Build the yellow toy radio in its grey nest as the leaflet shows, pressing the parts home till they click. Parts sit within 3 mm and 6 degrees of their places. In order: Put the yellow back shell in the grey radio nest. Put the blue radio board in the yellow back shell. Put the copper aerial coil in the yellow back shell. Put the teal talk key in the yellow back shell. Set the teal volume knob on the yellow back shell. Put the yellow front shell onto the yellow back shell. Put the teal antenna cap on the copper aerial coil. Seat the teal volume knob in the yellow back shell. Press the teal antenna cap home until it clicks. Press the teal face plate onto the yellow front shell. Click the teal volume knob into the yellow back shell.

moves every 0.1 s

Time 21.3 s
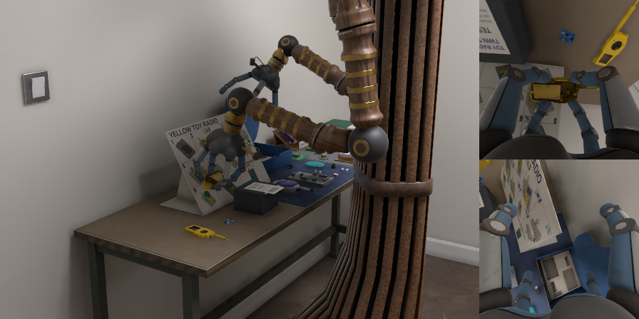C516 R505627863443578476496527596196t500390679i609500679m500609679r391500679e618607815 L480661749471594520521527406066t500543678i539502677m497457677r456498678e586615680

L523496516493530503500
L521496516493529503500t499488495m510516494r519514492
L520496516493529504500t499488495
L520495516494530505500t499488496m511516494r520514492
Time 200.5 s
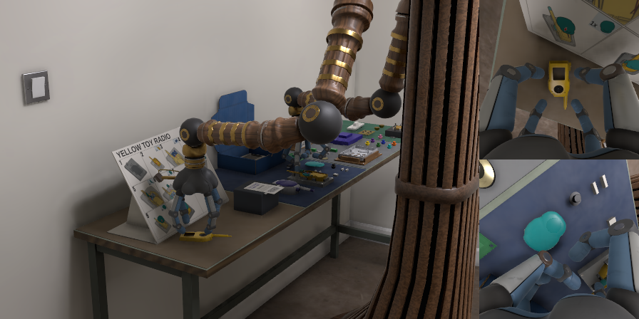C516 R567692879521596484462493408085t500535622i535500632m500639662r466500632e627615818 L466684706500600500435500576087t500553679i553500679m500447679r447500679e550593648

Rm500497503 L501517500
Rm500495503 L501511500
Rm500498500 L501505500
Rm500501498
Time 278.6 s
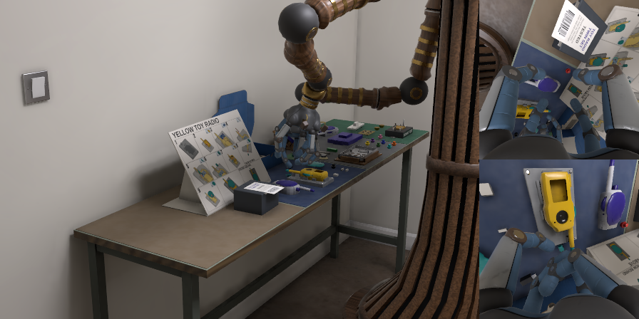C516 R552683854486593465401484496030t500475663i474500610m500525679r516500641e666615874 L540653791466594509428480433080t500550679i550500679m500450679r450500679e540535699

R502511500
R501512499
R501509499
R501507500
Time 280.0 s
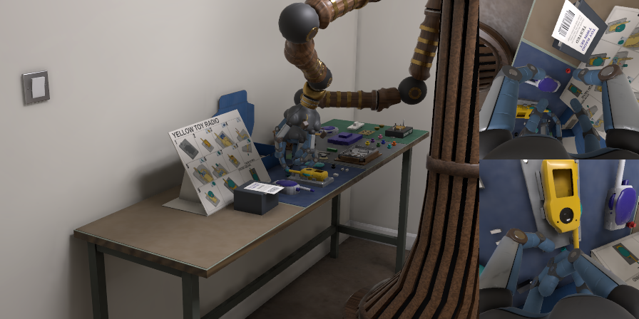C516 R550688854486592465402483496030t500476663i474500610m498525679r516500641e664615874 L540653791466594509428480433080t500550679i550500679m500450679r450500679e540535699

R497500502m499504502
Rm502502501
Rm503498499
Rm502497499
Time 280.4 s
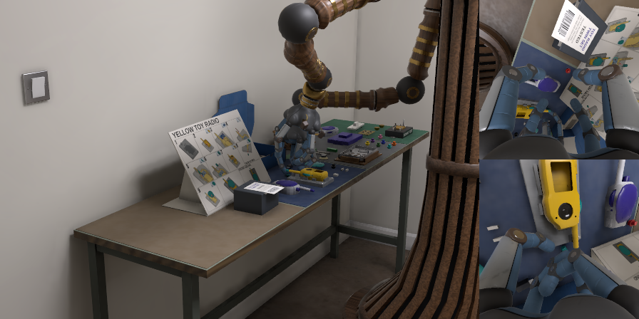C516 R549689855486593465401484496033t500476663i474500610m499528680r516500641e663614875 L540653791466594509428480433080t500550679i550500679m500450679r450500679e540535699

R502498500m501497499
R502494501
R502491502
R502493501
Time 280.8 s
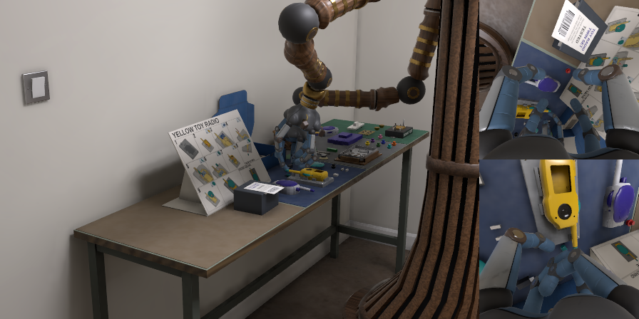C516 R550686855486593465401484496030t500475663i474500610m500525679r516500641e664615874 L540653791466594509428480433080t500550679i550500679m500450679r450500679e540535699

R501497500
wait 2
Rm500503500
hold
Rm500503500
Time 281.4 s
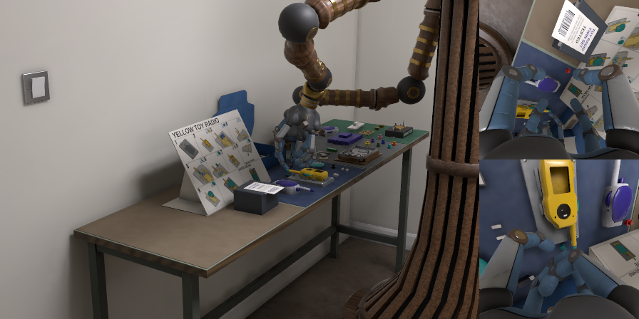C516 R550686855486593465401484496032t500476663i474500610m500527679r516500641e664614875 L540653791466594509428480433080t500550679i550500679m500450679r450500679e540535699

Rm500503500
Rm500503500
Rm500503500
Rm500503500
Rm500503500
Rm500503500
Rm500504500
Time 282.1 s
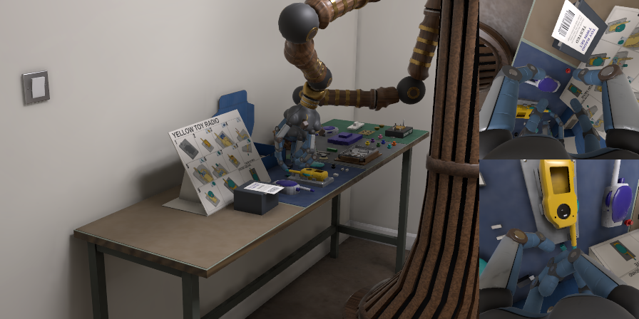C516 R550686855486593465401484496038t500476663i474500610m500533679r516500641e664614875 L540653791466594509428480433080t500550679i550500679m500450679r450500679e540535699

Rm500504500
Rm500505500
R502499501m500514502r509500484
R507500503501498501500m500514502
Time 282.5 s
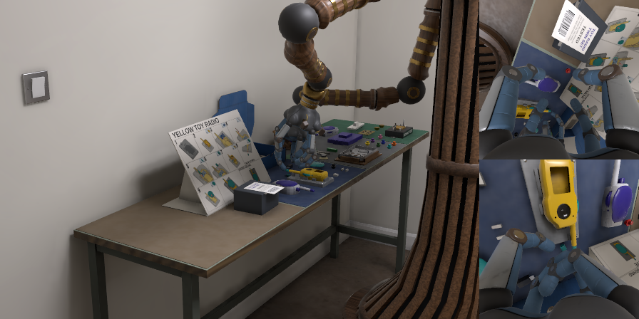C516 R550686855486593465401484496045t500476663i474500610m500540680r516500640e664615874 L540653791466594509428480433080t500550679i550500679m500450679r450500679e540535699

R512500505502495502500m500515501r509500484
R516500507503494502500m500514500r509500484
R517500508503493502500m500514500
R518501508503493502500m500515500
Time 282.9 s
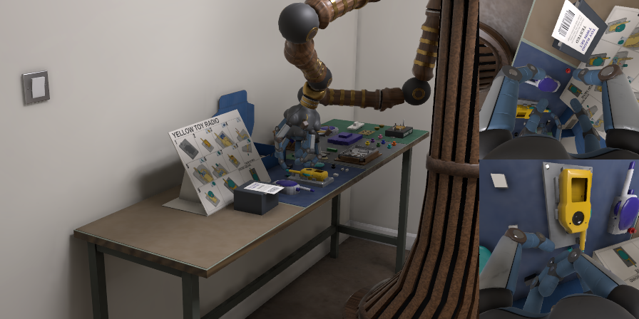C516 R556686858487593467403481486063t500476663i473500609m500558681r516500640e670616874 L540653791466594509428480433080t500550679i550500679m500450679r450500679e540535699

R517500507503494502500m500515499
R516501503503495501500m500514498
R513501500502497501500m500512498
R510502497
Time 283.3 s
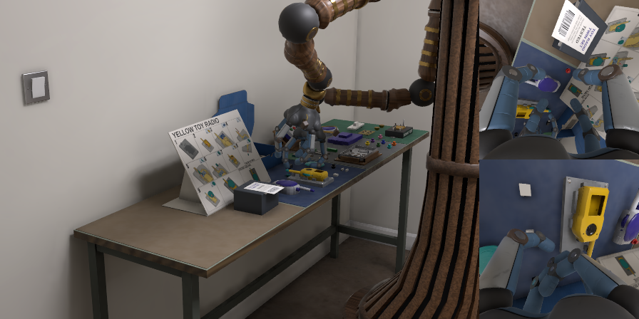C516 R562687860487594470405480478081t500475663i473500609m500576679r516500640e676616872 L540653791466594509428480433080t500550679i550500679m500450679r450500679e540535699

R508502496
R505500497
hold
hold
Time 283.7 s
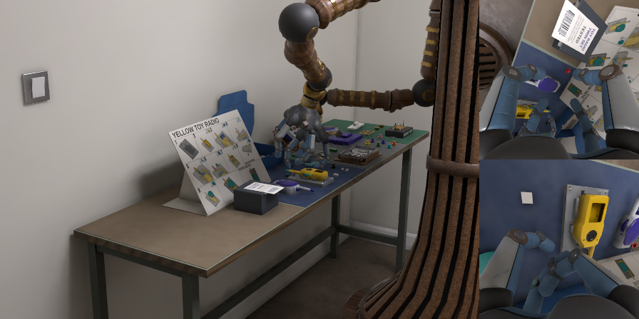C516 R564687859487594470405480478084t500476663i473500609m500579679r516500640e678617872 L540653791466594509428480433080t500550679i550500679m500450679r450500679e540535699

hold
R501502499501499498500
R500505498501498496500
R500505498501499496500
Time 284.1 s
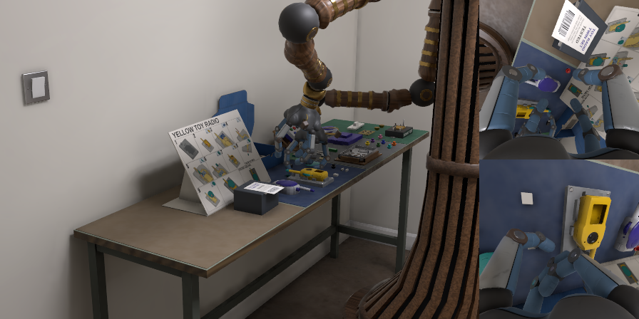C516 R564689858491595471404483477084t500476663i473500609m500579679r516500640e675616872 L540653791466594509428480433080t500550679i550500679m500450679r450500679e540535699

R500504499
R501503500
R501502500
hold
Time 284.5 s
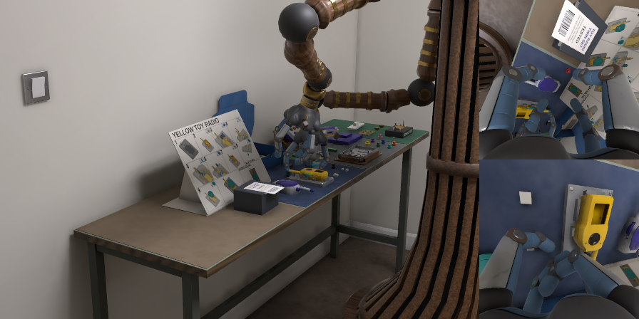C516 R564690858491595471404484477084t500476663i473500609m500579679r516500640e674616872 L540653791466594509428480433080t500550679i550500679m500450679r450500679e540535699

hold
Rm500501500
hold
Rm501501501
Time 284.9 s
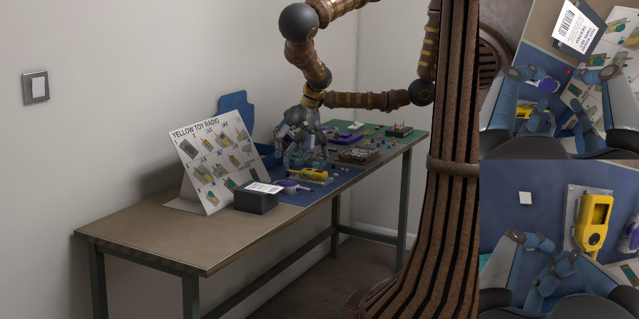C516 R564690858491595471404484477085t500476663i473500609m500580679r516500640e674616872 L540653791466594509428480433080t500550679i550500679m500450679r450500679e540535699

hold
hold
Rm500498500
Rm499497500
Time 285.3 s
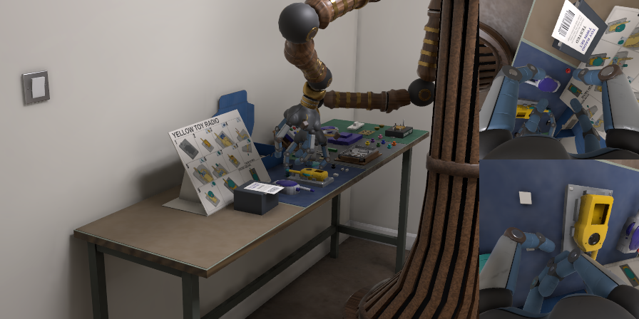C516 R564690858491595471404484477086t500476663i473500609m501581679r516500640e674616872 L540653791466594509428480433080t500550679i550500679m500450679r450500679e540535699

Rm498495499
Rm497495499
hold
Rm498500500
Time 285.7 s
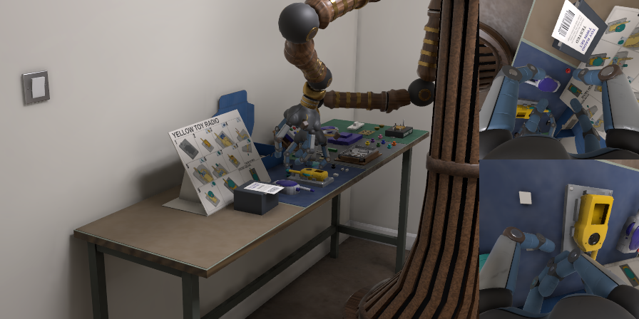C516 R564690858491595471404484477082t500476663i473500609m498577678r516500640e674616872 L540653791466594509428480433080t500550679i550500679m500450679r450500679e540535699

Rm500503501
Rm502506501
Rm504508501
Rm504507501
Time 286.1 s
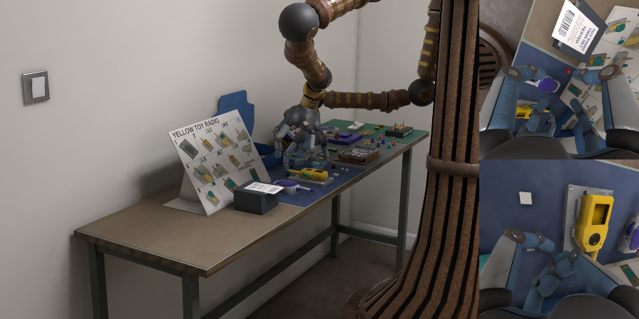C516 R564691858491595471404484477088t500476663i473500609m501583679r516500640e674616872 L540653791466594509428480433080t500550679i550500679m500450679r450500679e540535699

Rm501500500
Rm499496499
Rm498494499
hold
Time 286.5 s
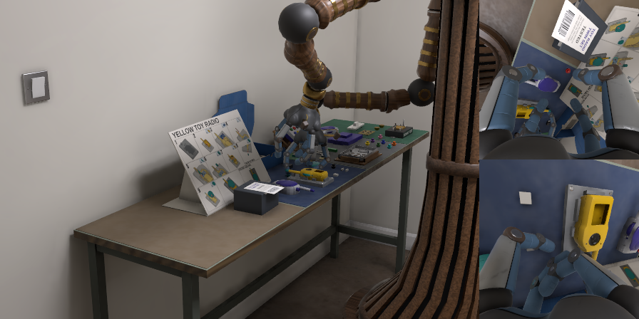C516 R564690858492595471404484477085t500476663i473500609m500580679r516500640e674616872 L540653791466594509428480433080t500550679i550500679m500450679r450500679e540535699

R499500501m499499500
R497500502
R496499503
R496499503
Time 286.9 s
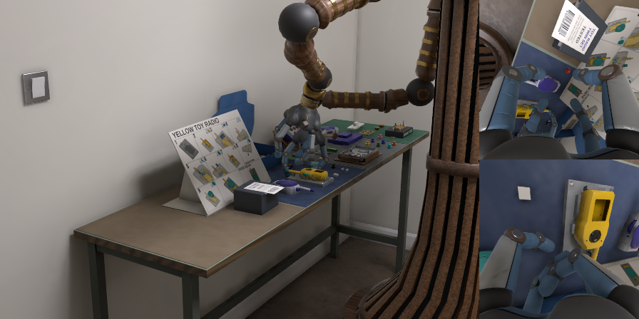C516 R562691858492595471404484477085t500475663i473500609m500580679r516500640e672616873 L540653791466594509428480433080t500550679i550500679m500450679r450500679e540535699

hold
R500499501
hold
hold
R497496500500499496500
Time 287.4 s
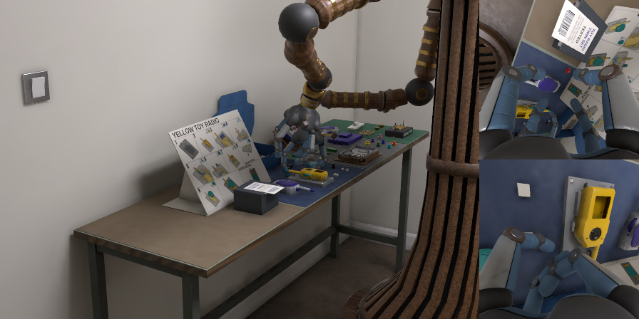C516 R561690859492595471404484477085t500476663i473500609m500580679r516500640e671616873 L540653791466594509428480433080t500550679i550500679m500450679r450500679e540535699

R492494500500497491500
R490494498500497489500
R492496495500497490500
R497499494500498493500
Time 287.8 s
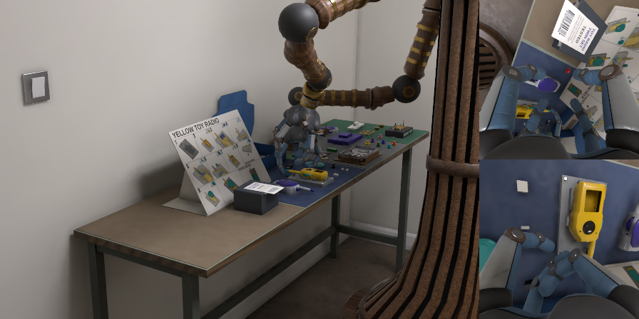C516 R558689858506595471404498473085t500475663i473500609m500580679r516500640e658613875 L540653791466594509428480433080t500550679i550500679m500450679r450500679e540535699

R502502496500499496500
R506503499
R506500502
R507500504
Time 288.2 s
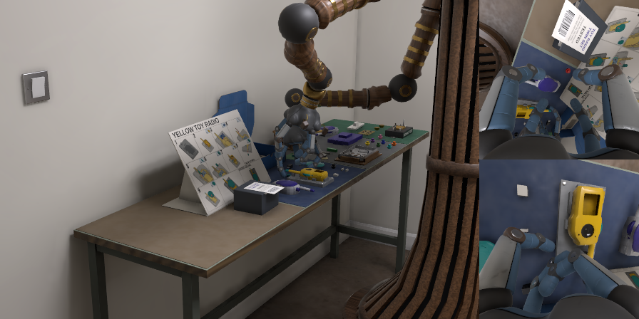C516 R559690857510595471404502472085t500476663i473500609m500580679r516500640e656613876 L540653791466594509428480433080t500550679i550500679m500450679r450500679e540535699

R507500504
R507500504
R507499505
R507499505
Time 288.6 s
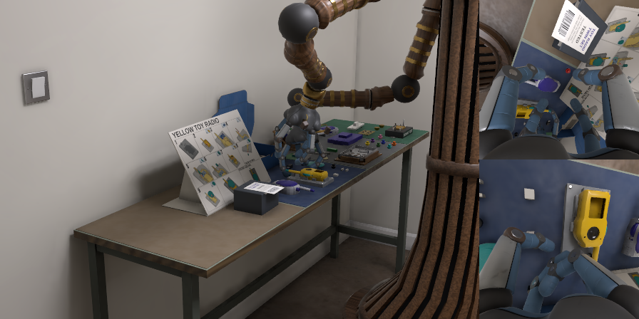C516 R562690859510595471404502472085t500475663i473500609m500580679r516500640e659613875 L540653791466594509428480433080t500550679i550500679m500450679r450500679e540535699

R507499506
R508499507
R508500507
R507500507
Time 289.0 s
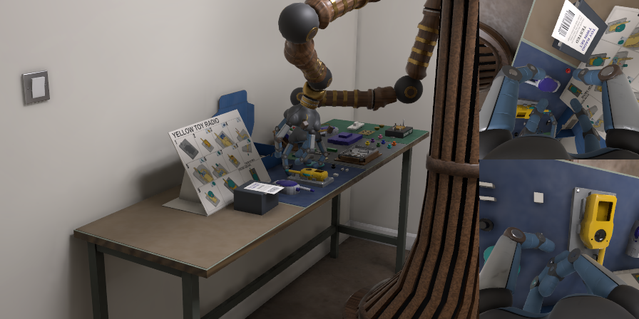C516 R565690861510595471404502472085t500476663i473500609m500580679r516500640e662614875 L540653791466594509428480433080t500550679i550500679m500450679r450500679e540535699

R506499508
R507499509
R507500509
R507500508
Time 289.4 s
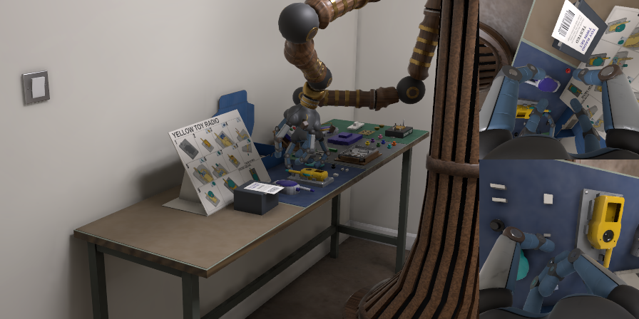C516 R567690865510595471404501472085t500475663i473500609m500580679r516500640e664615876 L540653791466594509428480433080t500550679i550500679m500450679r450500679e540535699

R507499508
hold
hold
hold
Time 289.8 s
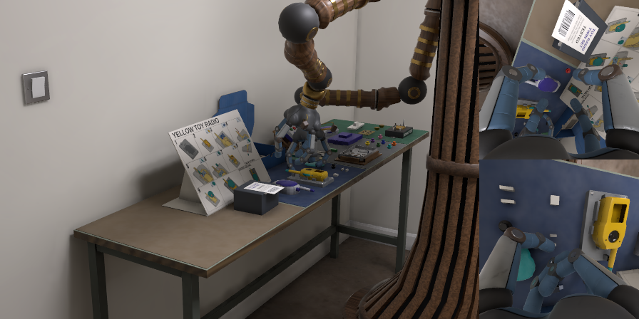C516 R569690867510595471404502472085t500476663i473500609m500580679r516500640e665615876 L540653791466594509428480433080t500550679i550500679m500450679r450500679e540535699

hold
hold
R500492500
R498485499500498501500
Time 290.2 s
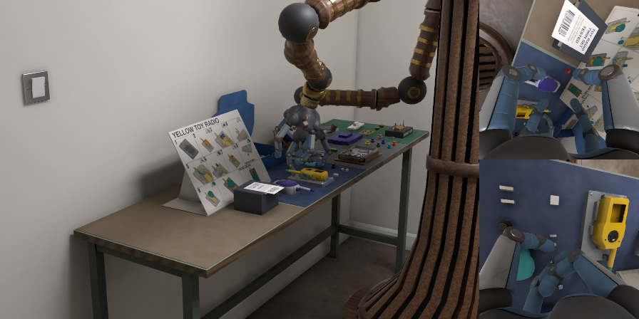C516 R569688867510595471404502472085t500476663i473500609m500580679r516500640e665615876 L540653791466594509428480433080t500550679i550500679m500450679r450500679e540535699

R495482498502491505500
R493482497505484509500
R491484496507480512500
R491486496507478514500
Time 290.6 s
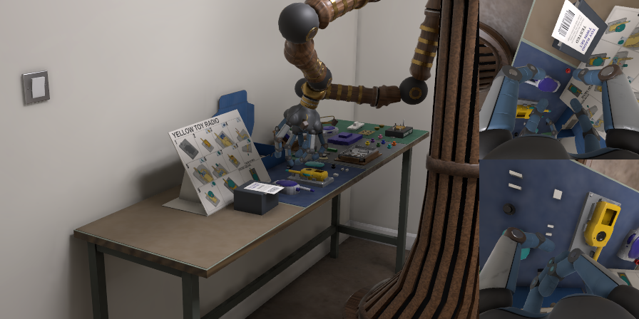C516 R565681866504598479412493452085t500475663i473500609m500580679r516500640e667615875 L540653791466594509428480433080t500550679i550500679m500450679r450500679e540535699

R491488497507477514500
R491488497507477514500
R491488496507478514500
R492489497507479513500
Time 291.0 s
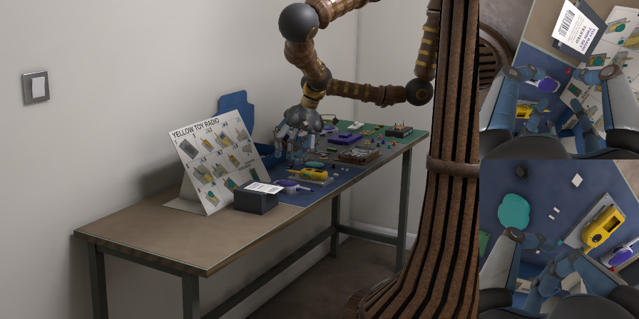C516 R560676865489599488437484424085t500476663i473500609m500580679r516500640e672616872 L540653791466594509428480433080t500550679i550500679m500450679r450500679e540535699

R494491498506483510500
R496493498504488507500
R499497499
R501499500500499501500
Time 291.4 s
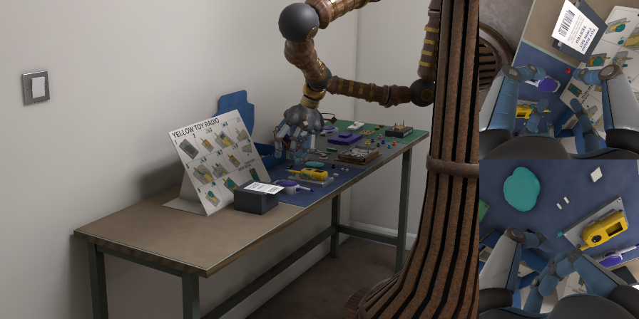C516 R557673864480598491454483413085t500475663i473500609m500580679r516500640e675616871 L540653791466594509428480433080t500550679i550500679m500450679r450500679e540535699

hold
hold
R499498499500506498500i541500561m500494500r461500536
R496498497501511496500i619500575m500489500r383500543
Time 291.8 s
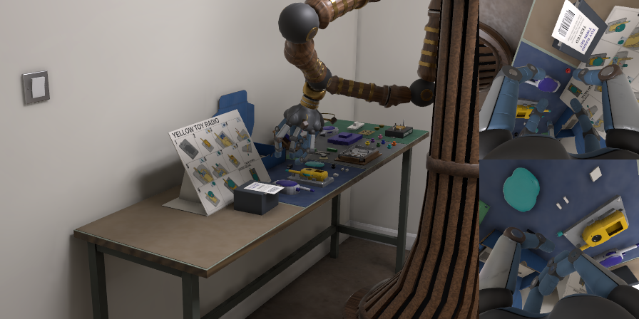C516 R557673864481598492451483414084t500476663i474500619m500579679r511500649e674616872 L540653791466594509428480433080t500550679i550500679m500450679r450500679e540535699

R494497496501516493500i672500539m500488500r343500509
R493497495501520491500m500488500
R492496495501522491500m500488500
R493496495502521491500t500493502m500488500
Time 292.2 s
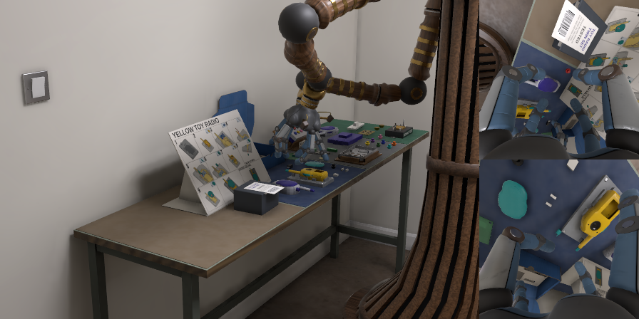C516 R553672862491600498427492432069t500476663i641500662m500564679r359500662e663614873 L540653791466594509428480433080t500550679i550500679m500450679r450500679e540535699

R495497496501517492500t500488504m500488500
R496498497501512495500t500489504m500488500
R498498499500506498500t500493503m500488498
Rt500497503m500488493
